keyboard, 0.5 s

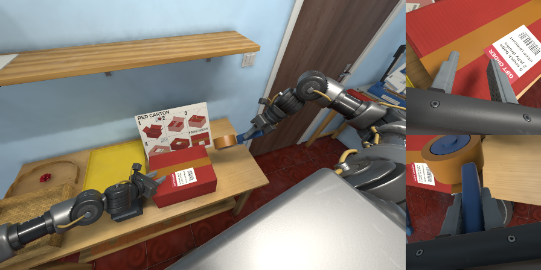R 199 500 446, -49 87 2, 77 42 48, 22. L -198 636 325, 37 62 69, 88 0 -48, 40. Base. Head -28 48. Camera 824, 0 74 67, 100 0 0

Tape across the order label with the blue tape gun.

R> a30 r39 w7 k17 q4 j2 x22 L> f18 w1
